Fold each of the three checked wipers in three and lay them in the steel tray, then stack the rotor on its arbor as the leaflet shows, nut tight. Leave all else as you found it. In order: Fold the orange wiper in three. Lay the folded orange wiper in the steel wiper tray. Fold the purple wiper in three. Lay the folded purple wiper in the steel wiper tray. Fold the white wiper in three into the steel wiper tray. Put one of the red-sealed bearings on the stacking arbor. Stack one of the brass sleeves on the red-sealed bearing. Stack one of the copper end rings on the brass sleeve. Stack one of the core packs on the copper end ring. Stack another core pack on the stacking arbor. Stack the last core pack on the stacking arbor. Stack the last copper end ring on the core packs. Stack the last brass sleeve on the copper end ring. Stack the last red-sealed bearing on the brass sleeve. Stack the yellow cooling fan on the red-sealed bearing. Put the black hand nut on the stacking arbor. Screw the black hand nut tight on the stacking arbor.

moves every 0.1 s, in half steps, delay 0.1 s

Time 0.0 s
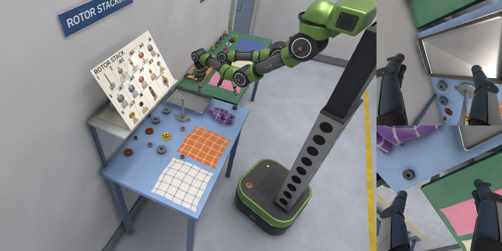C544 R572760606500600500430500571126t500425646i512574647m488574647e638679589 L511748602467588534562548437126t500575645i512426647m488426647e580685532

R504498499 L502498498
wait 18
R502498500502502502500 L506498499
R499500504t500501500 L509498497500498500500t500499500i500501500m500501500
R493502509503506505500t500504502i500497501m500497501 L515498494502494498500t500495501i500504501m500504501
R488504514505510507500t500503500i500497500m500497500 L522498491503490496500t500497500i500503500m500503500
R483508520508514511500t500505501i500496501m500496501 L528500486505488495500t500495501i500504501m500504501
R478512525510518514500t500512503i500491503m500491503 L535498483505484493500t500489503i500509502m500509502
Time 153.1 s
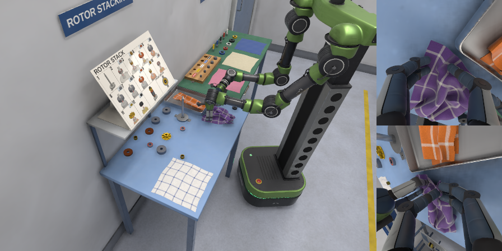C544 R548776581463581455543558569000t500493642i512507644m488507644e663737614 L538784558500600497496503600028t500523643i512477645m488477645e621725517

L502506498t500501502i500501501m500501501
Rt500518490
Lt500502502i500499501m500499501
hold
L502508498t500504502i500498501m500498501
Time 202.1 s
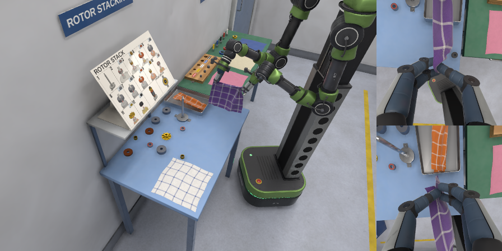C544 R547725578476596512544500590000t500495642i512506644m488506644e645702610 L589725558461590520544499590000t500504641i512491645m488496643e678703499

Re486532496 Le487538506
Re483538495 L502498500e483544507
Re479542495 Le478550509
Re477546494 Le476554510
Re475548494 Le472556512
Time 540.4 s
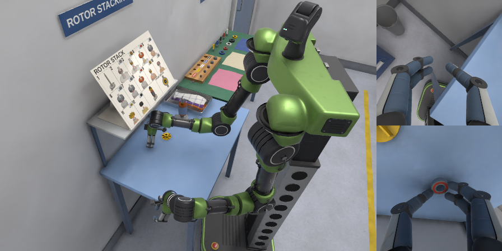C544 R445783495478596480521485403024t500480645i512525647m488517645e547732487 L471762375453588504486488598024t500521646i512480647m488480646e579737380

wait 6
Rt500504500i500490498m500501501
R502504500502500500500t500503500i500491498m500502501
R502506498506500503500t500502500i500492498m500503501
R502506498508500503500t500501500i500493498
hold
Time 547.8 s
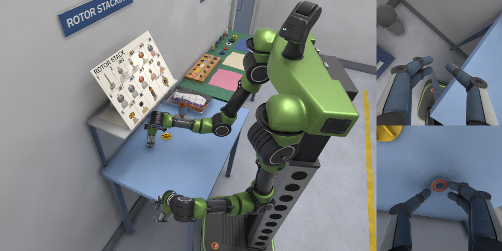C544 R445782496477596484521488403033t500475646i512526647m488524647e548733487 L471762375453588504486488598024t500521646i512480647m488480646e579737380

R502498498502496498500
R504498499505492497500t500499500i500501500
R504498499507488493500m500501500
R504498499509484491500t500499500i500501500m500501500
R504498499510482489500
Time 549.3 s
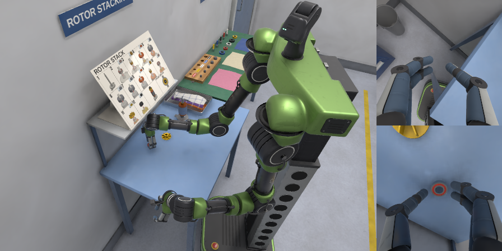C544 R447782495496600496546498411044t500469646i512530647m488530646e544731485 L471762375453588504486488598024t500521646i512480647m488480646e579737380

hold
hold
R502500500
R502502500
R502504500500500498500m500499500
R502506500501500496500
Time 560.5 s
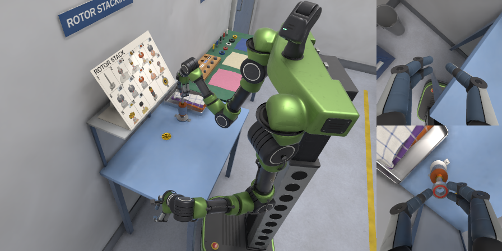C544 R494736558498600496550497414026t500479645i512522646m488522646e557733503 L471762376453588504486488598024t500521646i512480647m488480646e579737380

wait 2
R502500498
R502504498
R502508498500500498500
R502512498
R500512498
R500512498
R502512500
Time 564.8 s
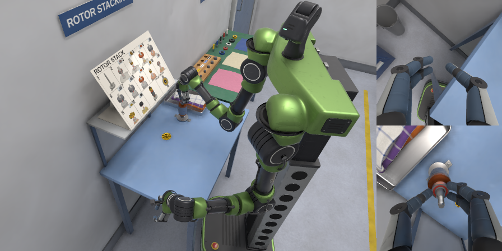C544 R494750558499600496550497414026t500479645i512522646m488522646e563735499 L471762376453588504486488598024t500521646i512480647m488480646e579737380

Rt500499500i500501500m500501500
Rt500498500i500502500m500502500
Rt500499500i500501500m500501500
R502498498t500498500i500502500m500502500
R502496498t500497500i500503500m500503500
R502494498t500491501i500508500m500508500
R502492500t500495501i500503500m500503500
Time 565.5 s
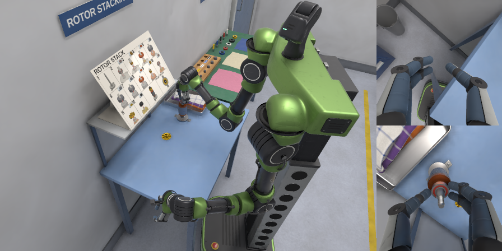C544 R494750558499600496550497414034t500475645i512526646m488526646e563735499 L471762376453588504486488598024t500521646i512480647m488480646e579737380

R506492503t500493500i500505500m500506500
R511492508t500496500m500503500
R524492514t500495500i500505500m500505500
R536492518
R552492502502504500500t500496500i500504500m500504500
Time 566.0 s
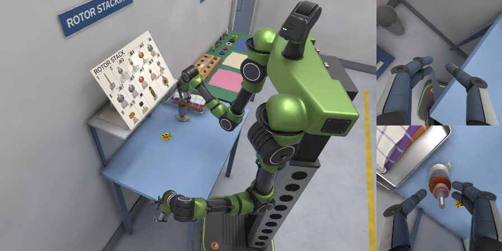C544 R496748560499600496550497414050t500466645i512533646m488533646e563735499 L471762376453588504486488598024t500521646i512480647m488480646e579737380

R563492486502506498500
R554496478502508498500
hold
hold
hold
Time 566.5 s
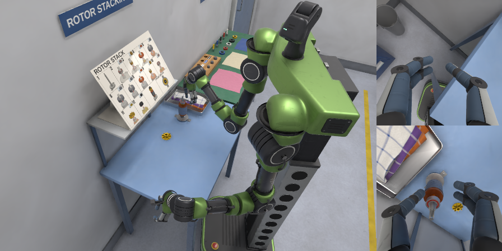C544 R506747558499600497547498412056t500463645i512536646m488536646e568736495 L471761375453588504486488598024t500521646i512480647m488480646e579737380

hold
hold
R513498484502504500500t500499500i500501500m500501500
R521502467504510499500i500502500m500502500
R513512443502512498500
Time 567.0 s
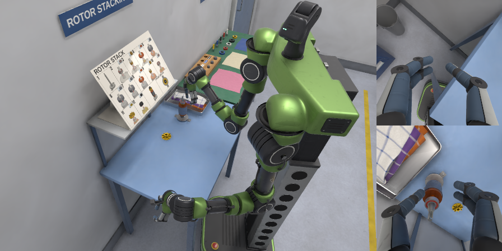C544 R506747557500600498546498411056t500463645i512536646m488536646e569737495 L471762376453588504486488598024t500521646i512480647m488480646e579737380

R495522426502514498500t500499500
R479532414500514500500
R468540408500514500500t500499500
R463544411500514500500
R462548419500514500500
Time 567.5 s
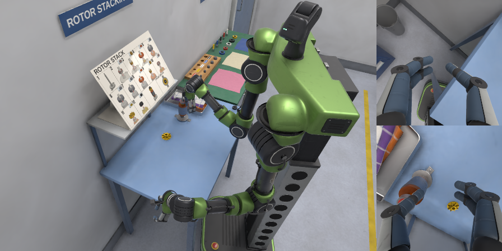C544 R504753542500600499537499407059t500462645i512537646m488537646e575737488 L471762376453588504486488598024t500521646i512480647m488480646e579737380

R461552429500514500500
R458556435500516502500t500499500i500501500m500501500
R453558440500516502500
R448560445500516502500
R445558449498516500500
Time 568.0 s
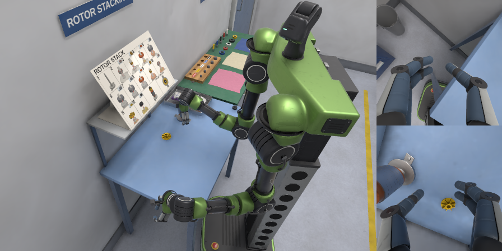C544 R495764528500600499527499404060t500461645i512538646m488538646e577737487 L471762376453588504486488598024t500521646i512480647m488480646e579737380

R441556452498518500500
R436554458500518500500
R431550465500518502500
R428540468500516502500
R427526474500514502500
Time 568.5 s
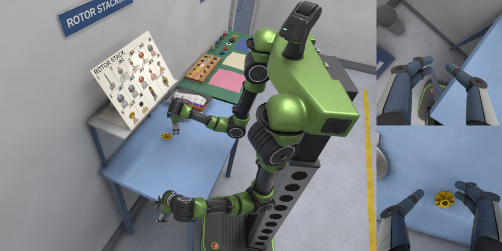C544 R482776519500600499515499401060t500461645i512538646m488538646e569737488 L471762375453588504486488598024t500521646i512480647m488480646e579737380

R433514477500512500500
R442508483
R457502487500506500500
R471500491
hold
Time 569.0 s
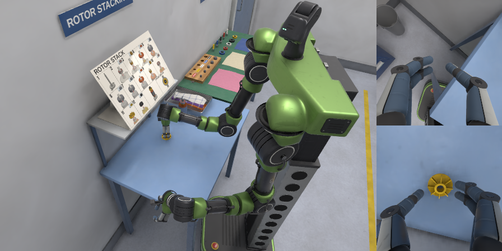C544 R470779515500600499508499400060t500461645i512538646m488538646e557735489 L471762375453588504486488598024t500521646i512480647m488480646e579737380

hold
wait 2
R500502500
R500506500
R500510500
R502512500
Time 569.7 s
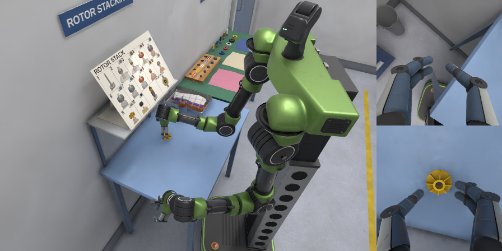C544 R468779515500600499507499400060t500461645i512538646m488538646e555734489 L471762375453588504486488598024t500521646i512480647m488480646e579737380

R502514500
R502516500
R500516500
R500516500
R500514498
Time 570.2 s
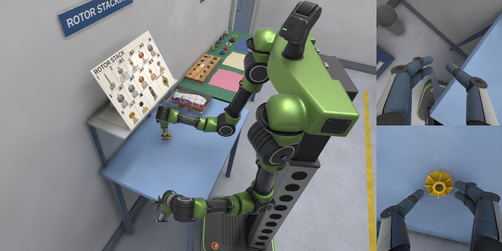C544 R468782515500600499507499400060t500461645i512538646m488538646e555734489 L471762375453588504486488598024t500521646i512480647m488480646e579737380

R502510498
R502506500
R502502500
hold
hold
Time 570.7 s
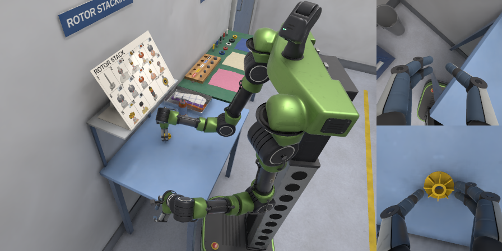C544 R468784515500600499507499400060t500461645i512538646m488538646e555734489 L471762375453588504486488598024t500521646i512480647m488480646e579737380

hold
R502500500
R502502500
R502504500
R502506500t500499501
hold
R502504500t500500501
Rt500504500i500497500m500497500
Rt500508499i500494500m500494500
hold
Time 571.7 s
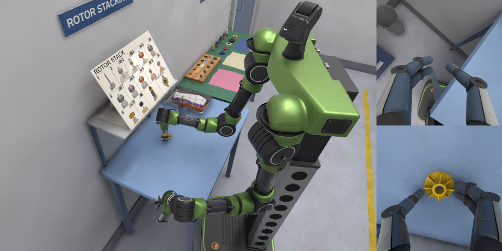C544 R468784515500600500507500400059t500461645i512538646m488538646e555734489 L471762375453588504486488598024t500521646i512480647m488480646e579737380

R502504498t500509499i500493500m500494500
Rm500495500
R502502500t500503500
Rt500500501i500497500m500498500
Rt500502500i500495500m500498500
R502504500t500503500m500498500
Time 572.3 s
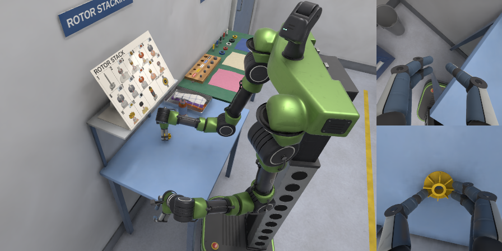C544 R468784514500600499507499400044t500470645i512533646m488530646e555734489 L471762375453588504486488598024t500521646i512480647m488480646e579737380

Rt500504500i500494500m500497500
Rt500508499i500491499m500494499
Rt500509498i500490498m500494499
R502504500t500509498i500489498m500494499
hold
hold
hold
R502502500
hold
R502504500
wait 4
Rt500510498i500489499m500494499
R504502501i500489498
R504500501m500493498
hold
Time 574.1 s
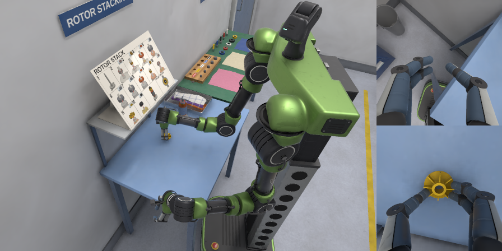C544 R468784514500600499507499400038t500473645i512530646m488526646e555734489 L471762375453588504486488598024t500521646i512480647m488480646e579737380

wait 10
R502498500
R502496500
hold
R500494500
R500492500
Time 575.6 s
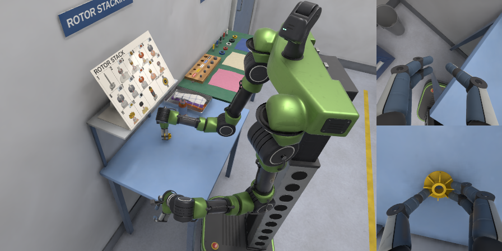C544 R468784515500600499507499400038t500473645i512530646m488526646e555735489 L471762376453588504486488598024t500521646i512480647m488480646e579737380

R500492500
R502492498
R502490498
R502490500
R502488500
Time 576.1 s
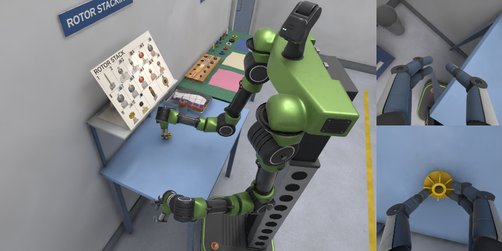C544 R468782514500600499507499400038t500473645i512530646m488526646e555734489 L471762375453588504486488598024t500521646i512480647m488480646e579737380

R502486500
R502486500
R502488500
R502490500
hold
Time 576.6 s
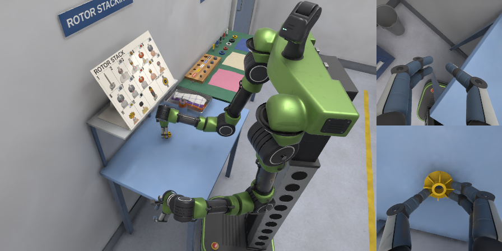C544 R468780515500600499507499400038t500473645i512530646m488526646e555734489 L471762375453588504486488598024t500521646i512480647m488480646e579737380

hold
hold
R504498499
R510498500500500502500
R518498499500498502500
R528496500500496502500
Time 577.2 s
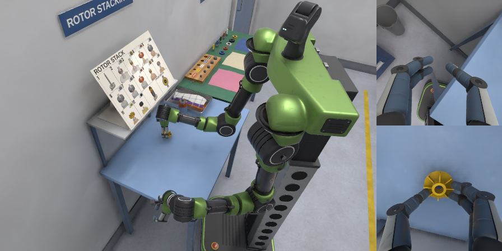C544 R469780514500600499508499400038t500473645i512530646m488526646e555734489 L471762375453588504486488598024t500521646i512480647m488480646e579737380

R538494502499492504500
R546492503499490504500
R552488506499488504500
R555484511499488504500
R554476515499486504500
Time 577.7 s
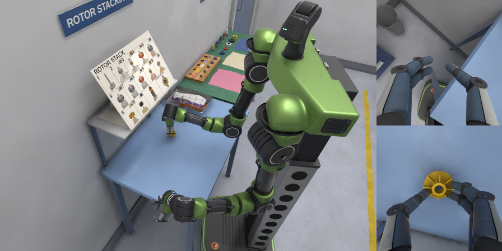C544 R477778515498600498514499401038t500473645i512530646m488526646e564736488 L471762375453588504486488598024t500521646i512480647m488480646e579737380

R550466520500486502500
R545454523500486500500
R542446527500484500500
R540442529500484500500
R538438530500484500500
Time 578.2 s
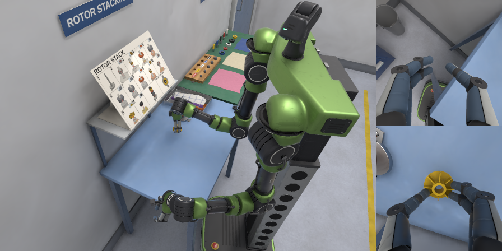C544 R486770520497600498524499403038t500473645i512530646m488526646e573737487 L471762375453588504486488598024t500521646i512480647m488480646e579737380

R538438530500486500500
R536440530500488500500
R535442532500488498500
R534440532500490500500
R533440534500490500500
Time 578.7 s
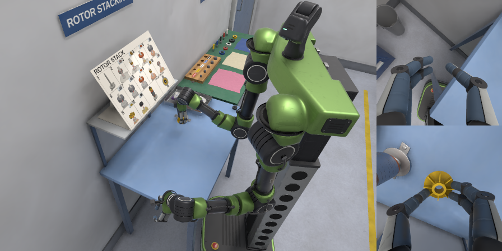C544 R493758526497600497533498406038t500473645i512530646m488526646e576737487 L471762375453588504486488598024t500521646i512480647m488480646e579737380

R533440534500490500500
R533442536500490500500
R531444535500488498500
R528448539500490500500
R526450543500490500500
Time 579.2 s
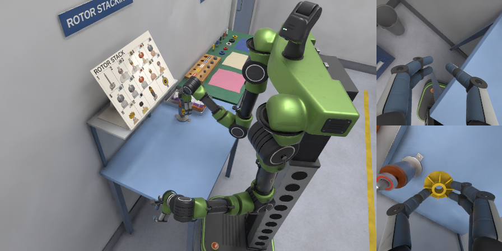C544 R499747533497600497540498408038t500473645i512530646m488526646e574737488 L471762376453588504486488598024t500521646i512480647m488480646e579737380

R521452550500490500500
R515452557502490500500
R508456562502490498500
R500462565500490498500
R488474561500490500500
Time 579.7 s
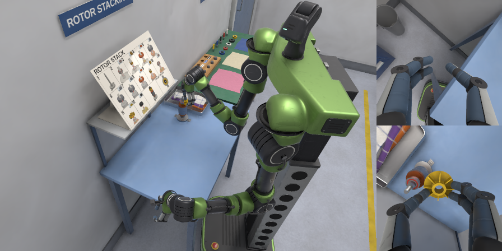C544 R502737544497600497546499411038t500473645i512530646m488526646e568737493 L471762376453588504486488598024t500521646i512480647m488480646e579737380

R481484554500492500500
R474492547502494500500
R469496540502494500500
R469498532
R470500524
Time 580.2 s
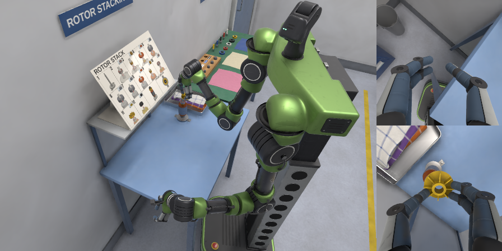C544 R497735554498600497550498414038t500473645i512530646m488526646e560735500 L471762376453588504486488598024t500521646i512480647m488480646e579737380

R477500517500498500500
R484500512
R493498505500498502500
hold
hold
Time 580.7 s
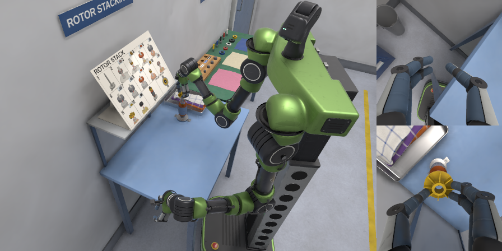C544 R493735557498600497552498414038t500473645i512530646m488526646e556733503 L471762376453588504486488598024t500521646i512480647m488480646e579737380

R502498500
hold
hold
R502502498
R502506498
R502508498
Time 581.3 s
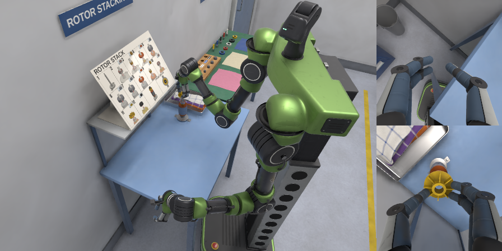C544 R493735557497600497552499415038t500473645i512530646m488526646e557733503 L471762376453588504486488598024t500521646i512480647m488480646e579737380

R500510500
R500510500
R502512498
R502512498
R502512498
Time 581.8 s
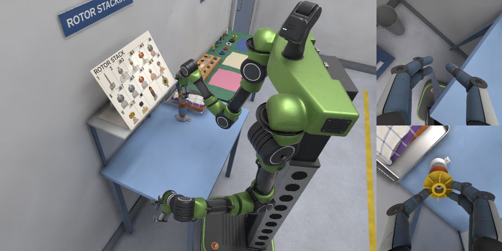C544 R493738557497600497552498415038t500473645i512530646m488526646e558734502 L471762376453588504486488598024t500521646i512480647m488480646e579737380

R502510500
R502510500
R502510498
R502512498
R502512498
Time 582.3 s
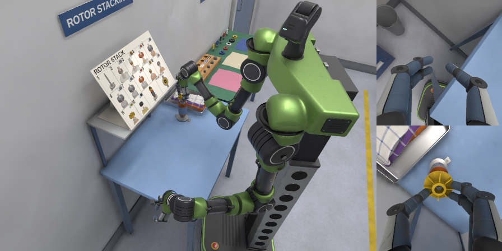C544 R493740557497600497552498415038t500473645i512530646m488526646e559734501 L471762376453588504486488598024t500521646i512480647m488480646e579737380

R502512498
R502510498
R502510498
R502510500
R502510500
